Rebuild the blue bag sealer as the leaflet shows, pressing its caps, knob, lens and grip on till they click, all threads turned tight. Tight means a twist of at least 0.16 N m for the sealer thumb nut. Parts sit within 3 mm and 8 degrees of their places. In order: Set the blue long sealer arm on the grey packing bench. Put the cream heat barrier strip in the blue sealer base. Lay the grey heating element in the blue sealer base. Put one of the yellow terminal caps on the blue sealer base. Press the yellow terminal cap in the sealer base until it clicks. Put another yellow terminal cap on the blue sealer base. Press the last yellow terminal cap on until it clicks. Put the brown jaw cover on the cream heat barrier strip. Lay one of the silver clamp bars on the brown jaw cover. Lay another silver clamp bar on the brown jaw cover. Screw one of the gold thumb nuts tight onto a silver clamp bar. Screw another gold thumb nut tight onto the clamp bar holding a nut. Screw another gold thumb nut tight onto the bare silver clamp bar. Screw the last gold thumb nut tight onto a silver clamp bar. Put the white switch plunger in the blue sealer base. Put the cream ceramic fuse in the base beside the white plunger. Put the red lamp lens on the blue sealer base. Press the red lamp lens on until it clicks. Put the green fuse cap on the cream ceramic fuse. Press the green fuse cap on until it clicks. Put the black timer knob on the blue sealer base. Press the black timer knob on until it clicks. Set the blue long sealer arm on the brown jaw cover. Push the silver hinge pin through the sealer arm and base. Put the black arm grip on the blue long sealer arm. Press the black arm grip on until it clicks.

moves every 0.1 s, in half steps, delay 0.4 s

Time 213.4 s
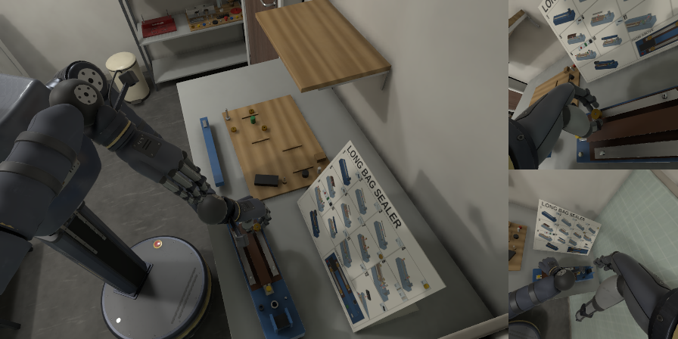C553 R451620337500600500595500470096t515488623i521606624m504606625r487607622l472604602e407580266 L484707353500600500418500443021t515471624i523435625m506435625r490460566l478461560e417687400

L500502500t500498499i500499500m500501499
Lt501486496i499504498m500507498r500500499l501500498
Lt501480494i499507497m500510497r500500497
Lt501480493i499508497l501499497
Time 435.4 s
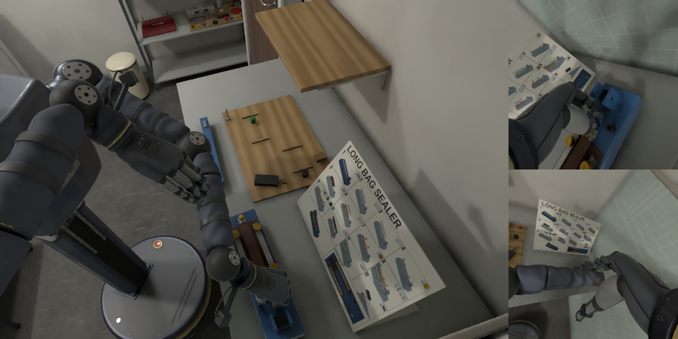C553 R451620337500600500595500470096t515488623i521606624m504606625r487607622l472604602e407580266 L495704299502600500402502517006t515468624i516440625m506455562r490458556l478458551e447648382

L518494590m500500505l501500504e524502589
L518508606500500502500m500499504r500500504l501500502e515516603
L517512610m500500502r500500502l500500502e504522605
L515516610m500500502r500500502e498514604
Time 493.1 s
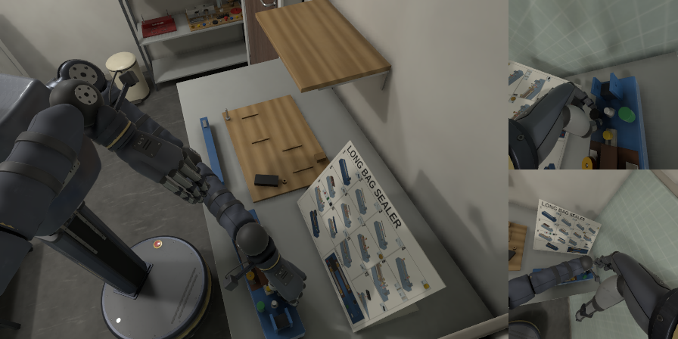C553 R451620337500600500595500470096t515488623i521606624m504606625r487607622l472604602e407580266 L502709303500600500423500564010t515471624i515436626m507455562r490458556l478458551e436666383

L500486500t500503500i500497500e510490508
L502488502t500504500i500496500e510490508
L502488500i500496500m500500502r500501501l500501501e510490508
L500486500t500501500i500498500m500501506r500500503l501502503e511490506
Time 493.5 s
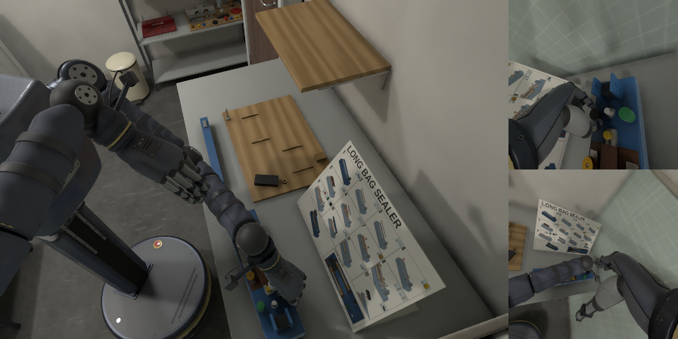C553 R451620337500600500595500470096t515488623i521606624m504606625r487607622l472604602e407580266 L502708303500600500423500564012t515472624i515435626m507455562r490458556l478458551e438664384

Lr500501503l501502505
L500496500m500500506r500501507l500500504
Lm500500505l500500502
Lm500500505r500501505l500500502
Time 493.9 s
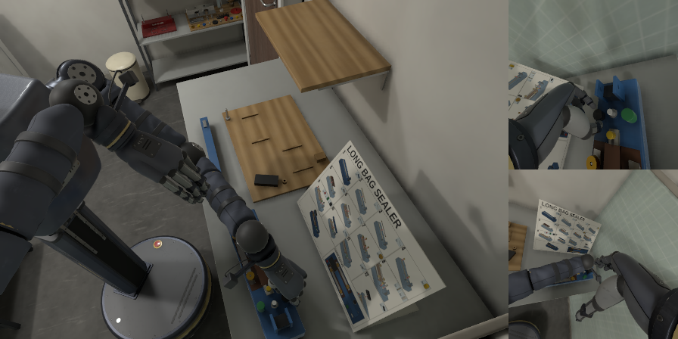C553 R451620337500600500595500470096t515488623i521606624m504606625r487607622l472604602e407580266 L503705303500600500423500564018t515476624i515430626m507455564r490458557l478459552e440662386

Lt500496500i500506499m500500504l501501504
Li500507499r500500502
Lt500496500i500506500
Lt500496500i500504500
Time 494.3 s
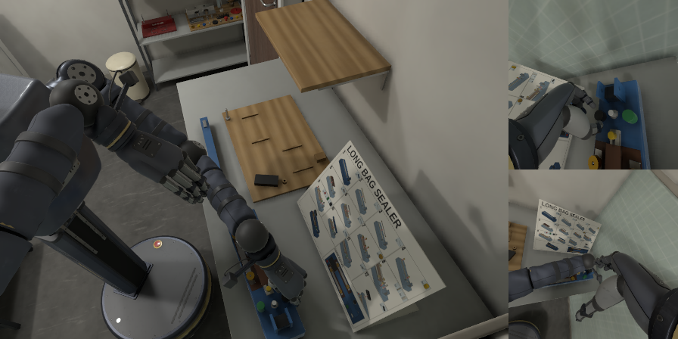C553 R451620337500600500595500470096t515488623i521606624m504606625r487607622l472604602e407580266 L502704303500600500423500564017t515476624i515430626m507456571r490459564l478460556e440662386

Li500503500
Lt500497500
L500502500t501493498i501509498m500500499r500500499l500500499
L500506500t500498500i500501500m499500500r500500499l500500499
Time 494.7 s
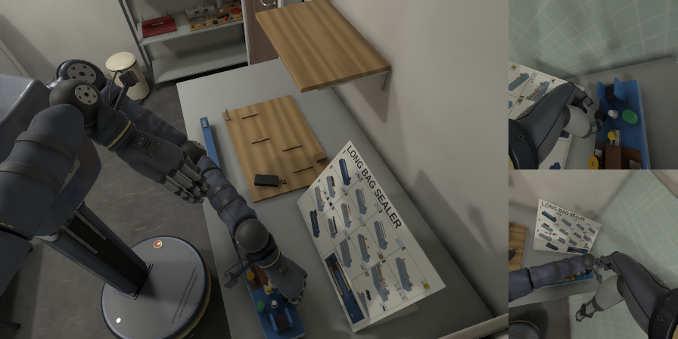C553 R451620337500600500595500470096t515488623i521606624m504606625r487607622l472604602e407580266 L502704303500600500423500564010t515471624i515437625m507456574r490460566l479461560e440662386

L500512500t501493498i501507498m500500499
L500514500t499502501i499496501m500500501r500500501l500500501
L500516502i499495501r500500501l500500501
L498522502t500503501
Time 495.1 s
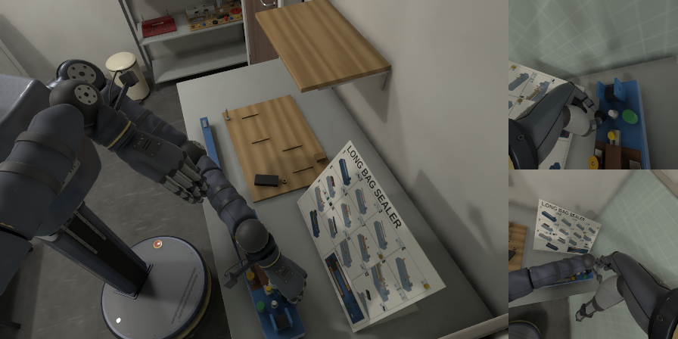C553 R451620337500600500595500470096t515488623i521606624m504606625r487607622l472604602e407580266 L502704303500600500423500564004t515467624i516441625m507456574r490460566l479461560e440662386

L500526502t500503501i499495501
L500530502t500504501i499495501m500500499
L499536504
L501540504t501505502
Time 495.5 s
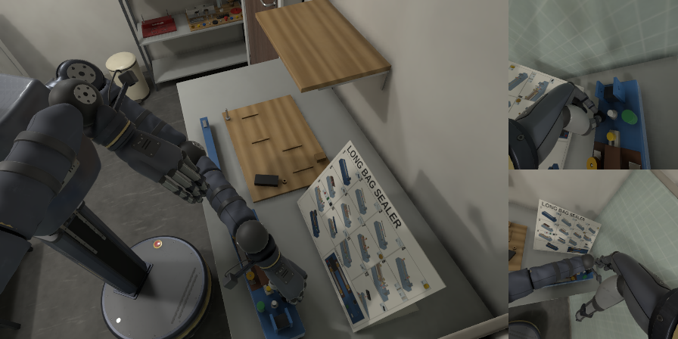C553 R450620337500600500595500470096t515488623i521606624m504606625r487607622l472604602e407580266 L503706303500600499423501564001t515465623i516441625m506456575r490460566l478461560e440662386

L501546504t502501501i501504499r500500499l501500499
L501550504t503494499i502511497m500500497r500500497l501500498
L503554505t503487496i503517494l501500497
Lt504485495i503518493m500500497r500500497
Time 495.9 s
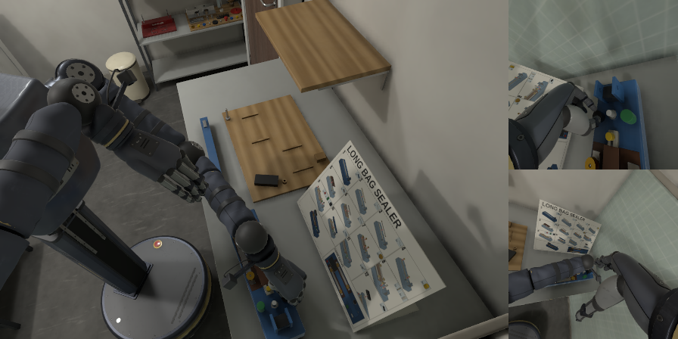C553 R450620338500600500595500470096t515488623i521606624m504606625r487607622l472604602e407580266 L502706302501600499423501564003t514464623i515437626m506456574r490460566l478461560e440662385

Lm500500497r500500497l501500497
Lm500500497r500500497
Lm500500497r500500497l500500498
L503548505l500500498
